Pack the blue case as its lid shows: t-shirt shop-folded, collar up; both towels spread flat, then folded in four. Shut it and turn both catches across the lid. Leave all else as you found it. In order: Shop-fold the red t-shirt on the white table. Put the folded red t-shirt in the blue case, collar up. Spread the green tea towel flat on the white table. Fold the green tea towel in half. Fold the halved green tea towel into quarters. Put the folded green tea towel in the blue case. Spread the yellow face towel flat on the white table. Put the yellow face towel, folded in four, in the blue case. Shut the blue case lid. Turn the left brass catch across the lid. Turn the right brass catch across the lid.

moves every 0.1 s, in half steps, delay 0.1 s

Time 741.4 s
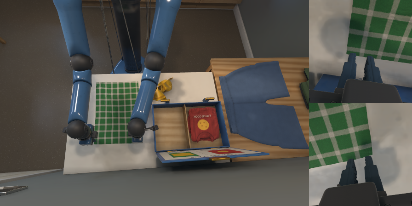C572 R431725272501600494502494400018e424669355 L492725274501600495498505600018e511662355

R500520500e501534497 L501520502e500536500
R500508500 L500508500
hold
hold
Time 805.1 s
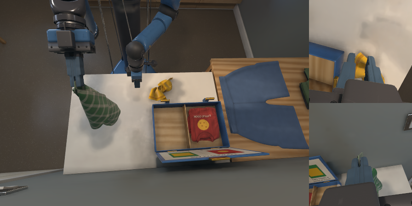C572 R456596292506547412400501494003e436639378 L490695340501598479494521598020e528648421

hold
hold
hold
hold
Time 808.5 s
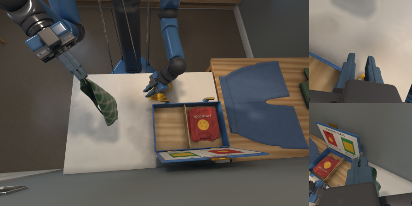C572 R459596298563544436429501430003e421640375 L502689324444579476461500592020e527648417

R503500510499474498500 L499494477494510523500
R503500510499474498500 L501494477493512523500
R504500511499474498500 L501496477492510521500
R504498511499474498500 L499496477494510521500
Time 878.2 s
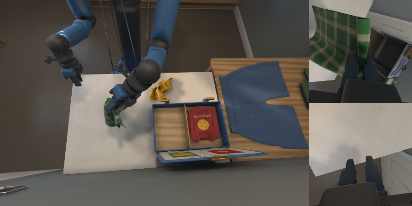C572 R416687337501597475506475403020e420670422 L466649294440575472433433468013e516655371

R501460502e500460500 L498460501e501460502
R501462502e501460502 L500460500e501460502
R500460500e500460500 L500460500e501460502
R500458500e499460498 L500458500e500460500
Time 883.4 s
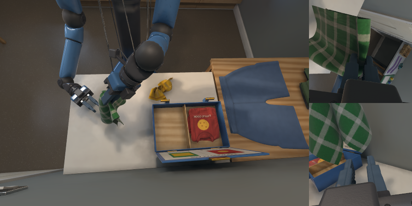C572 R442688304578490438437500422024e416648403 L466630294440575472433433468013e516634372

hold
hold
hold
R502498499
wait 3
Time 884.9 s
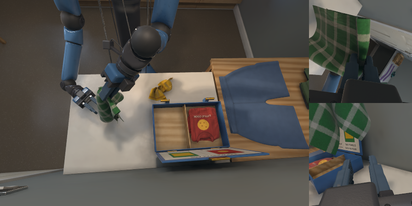C572 R444689303578486439438501421030e415647399 L466623296444574463438433459013e515635373

R508502493497500499500 L498484507500482500500
R510500493499500496500 L498490507500480500500
R510498493499498496500 L499494509500480500500
R510498491 L499494509500480500500
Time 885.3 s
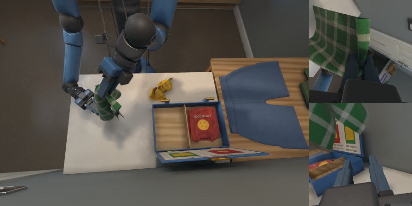C572 R447690301578483440439501421030e415646395 L466621297450574456444433451013e513635374

R512498490497500499500 L498494507500478500500
R513496490 L498494507500478500500
R511494488499498498500 L498496507500480500500
R512494490499498498500 L498496507500480500500
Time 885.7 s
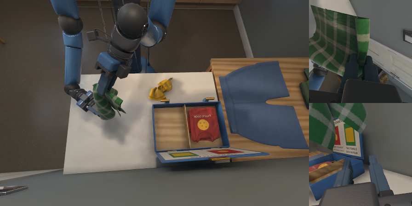C572 R449689299578482440439500421030e415646392 L465619299457574448453433442013e510636377

R512496490497500499500 L498496507500480500500
R512494490497500499500 L498496507500480500500
R511492488 L500498506500480500500
R512492490499500498500 L498498507499482498500
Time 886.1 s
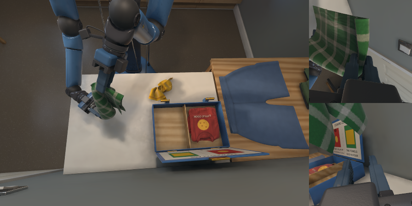C572 R452688296578480441440500420030e415645389 L465619300466574442463433436013e508637379

R510492491 L498498507499484498500
R508492491499500498500 L497498505500486500500
R508490491497498499500 L499500503500488500500
R508490493 L499500503500488500500
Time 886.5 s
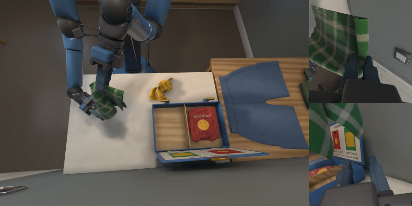C572 R454686294578479441440500420030e416644387 L465619301473574439470433432013e505637381

R506492494499500498500 L499498503500490500500
R503494497 L499498503500492500500
R501496497
hold
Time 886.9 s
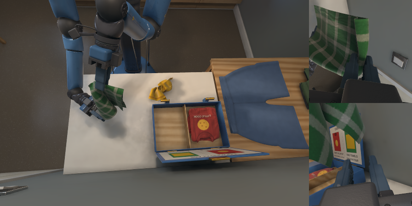C572 R455685293578477442440500420030e416644386 L464619302478574437475433430013e504637381

hold
hold
hold
hold
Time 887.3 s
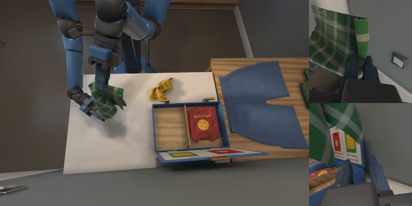C572 R455685293578477442440500420030e416644386 L464619301478574437475433430013e504637381

hold
hold
hold
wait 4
R500492500
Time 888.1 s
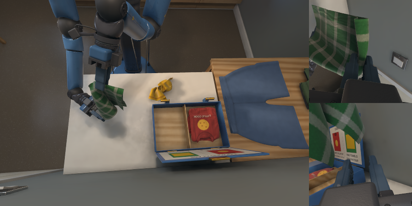C572 R455685293578477442440500420030e416644386 L464619301478574437475433430013e504637381

R501486497497500499500
R501480496497500497500
R501474496496500495500
R503472495496502495500
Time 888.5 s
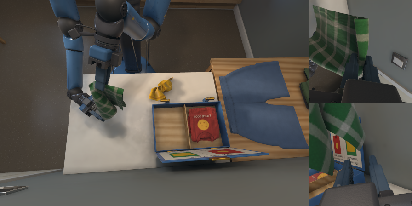C572 R455681292578475442440500420030e416644387 L464619302478574437475433430013e504637381

R503470495496502495500
R501470496496502495500
R501472497
R501478497497500497500
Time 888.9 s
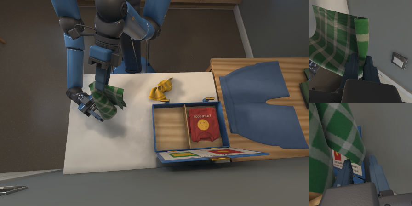C572 R455675291576471442439500421030e417645389 L464619301478574437475433430013e504637381

R501484497
hold
R500498500
hold
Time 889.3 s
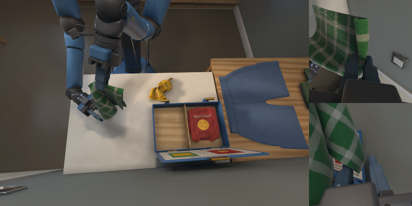C572 R456672290576469442439500421030e417645390 L464619301478574437475433430013e504637381

hold
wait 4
R500498500500500500492
hold
hold
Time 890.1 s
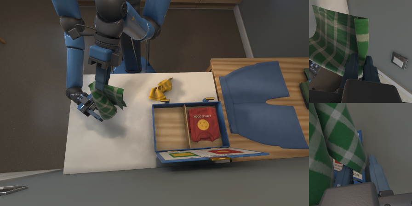C572 R456672290576469442439500421030e417645391 L464619301478574437475433430013e504637381

R500500500500500500492
hold
R500500500500500500494
hold
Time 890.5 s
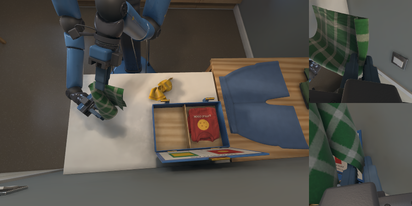C572 R456672290576469442439500421009e417645390 L464619302478574437475433430013e504637381

R500498500500500500497
hold
R501500502500500500497
hold
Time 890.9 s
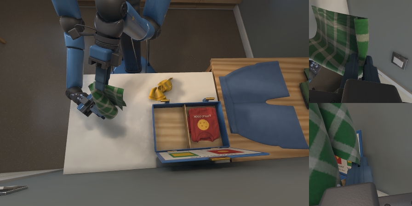C572 R456672290576469442439500421002e417645390 L464619301478574437475433430013e504637381

hold
hold
hold
hold
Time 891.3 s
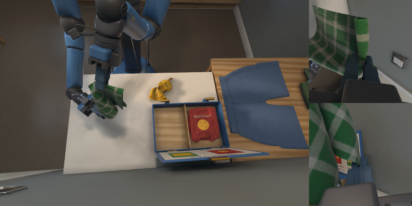C572 R456672290576469442439500421002e417645391 L464619301478574437475433430013e504637381

hold
hold
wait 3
R496496499499502504500 L504500501498502501500
R489492499500504508500 L506502500497502499500
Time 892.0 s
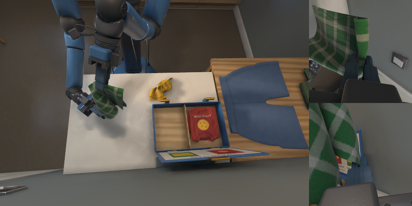C572 R456672290576469442439500421002e417645391 L464619301478574437475433430013e504637381

R487490500501504510500 L509502501497504499500
R485488500499504511500 L509502501495504497500
R485486498500506513500 L511502501495504497500
R482484497500508515500 L510502499495504497500
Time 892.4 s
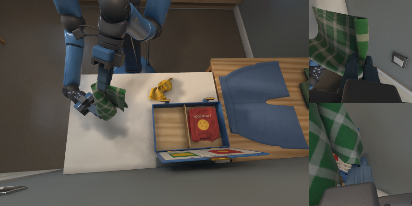C572 R453670290576475440437496422002e417646395 L466619301477573436473432432013e506638383

R481484500501508516500 L510504499495506497500
R480482498502508518500 L513504500495506497500
R479480498500508521500 L515504500495506497500
R479478498500508521500 L513504500492506496500
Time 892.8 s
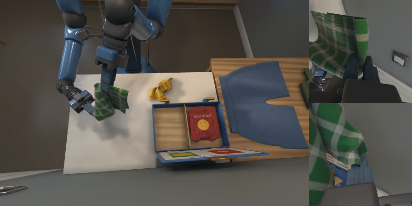C572 R449667290575485435434488426002e417648402 L468620301475571434468430436013e508639385

R479478498500508521500 L513504500492506496500
R479474498501508523500 L515504500492508496500
R480472498501510525500 L515506500492508496500
R482470497500510525500 L513506500492508496500
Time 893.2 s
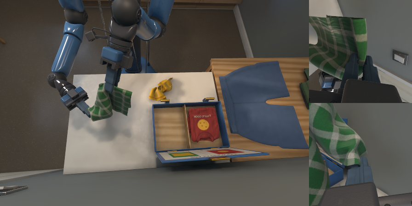C572 R444662289572498431432477430002e418648407 L471621301474568432463428442013e511641388

R483470499500510525500 L513508500492508496500
R483468499500512527500 L513506500492508496500
R487464500501512529500 L513506500492510496500
R494462500501512529500 L513508500492510494500
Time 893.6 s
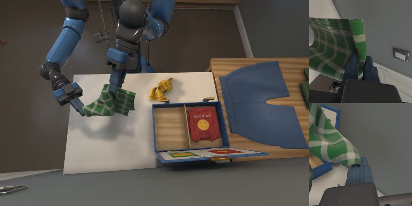C572 R440655289565512425433464436002e419648411 L474623301472565429457425449013e514643392

R495460497501512531500 L511508501490508495500
R495458497501512531500 L511508501491508497500
R496454499501512531500 L511508501492510496500
R496452499502514533500 L511510501492510496500
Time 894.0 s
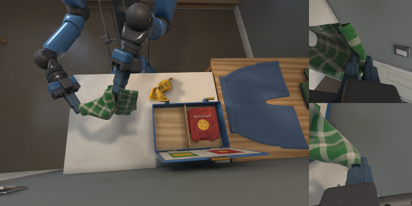C572 R439647288553527420437449441002e419648413 L477624301469561427452424457013e517645396

R494448500501514535500 L511510501490508495500
R494446500501512535500 L509512501490508495500
R493446498502512533500 L509510501491510497500
R493446498502514533500 L508510500492510496500
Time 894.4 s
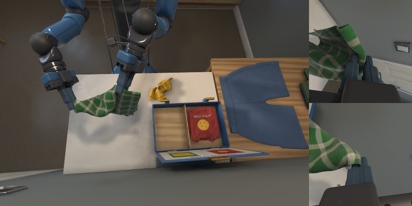C572 R437635289537540416447435446002e419648409 L479627301466557425446423466013e520646401

R496446499500514534500 L506508500492508494500
R496446499500514534500 L504508501492508494500
R494448500502514533500 L504506501491510497500
R494450500502512533500 L503506501491510497500
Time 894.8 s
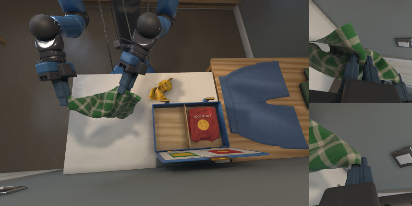C572 R436623288517547413459423451002e421647400 L480629301463554425441423474013e522647405

R496452501503510529500 L500506500492510494500
R499452503501510525500 L497504499492508494500
R503456501500510521500 L496502499492508496500
R506458500500508521500 L496502499491510497500
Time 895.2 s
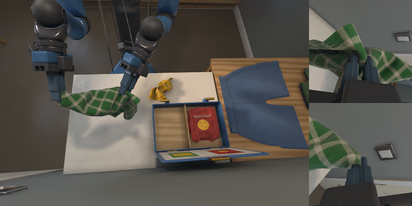C572 R435613289498550413472417452002e425645389 L480630301459550424437424484013e523648407

R509460501500508521500 L494502500492510496500
R513460502502508518500 L494502500492508496500
R516462503501506516500 L491500499492508496500
R515466502501506516500 L491500499492508496500
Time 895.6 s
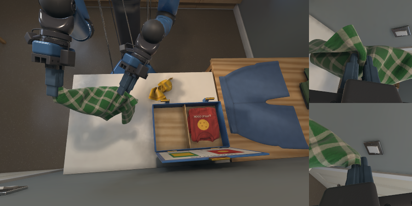C572 R437604289485549414482413453002e431641381 L479631301455547424434425493013e524648409

R515468502501506516500 L491500499492508496500
R515468502501506516500 L489502499492506496500
R516470503500506515500 L489502499495506497500
R516474503500506515500 L491500499495506497500
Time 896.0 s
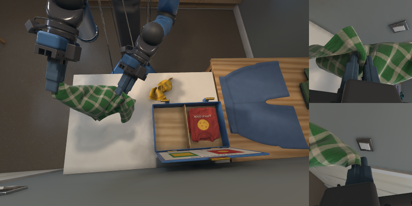C572 R441596289476547415491412453002e438638375 L477631300452544424431427501013e524648410

R513476502500504513500 L491498497495506497500
R513476502500504513500 L491498499495506497500
R513480502499504511500 L491500499495504497500
R513482502501504510500 L491500499495504497500
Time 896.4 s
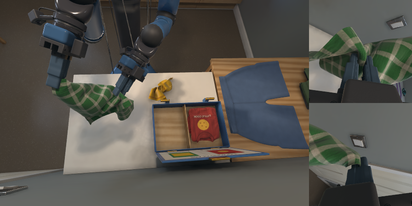C572 R444591290468545417498412453002e443635372 L475631300450542425430429507013e524648409

R509484501500502508500 L492498500
R509486501500502506500 L494498500497502499500
hold
hold
